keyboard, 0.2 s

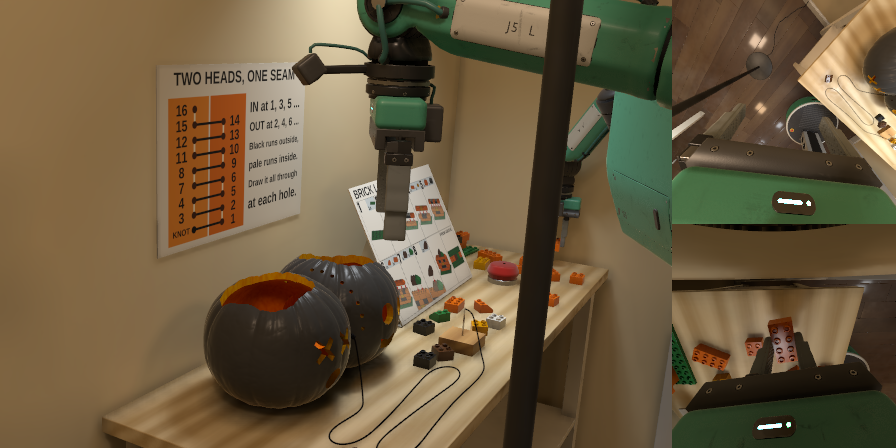R 605 518 2053, 1 100 0, 93 -1 -36, 30. L 64 181 801, 0 100 0, -1 0 100, 110. Base. Camera 1345, 1 24 97, 100 -5 0

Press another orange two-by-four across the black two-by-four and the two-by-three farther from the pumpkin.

R> a43 r8 w22 e2 x10
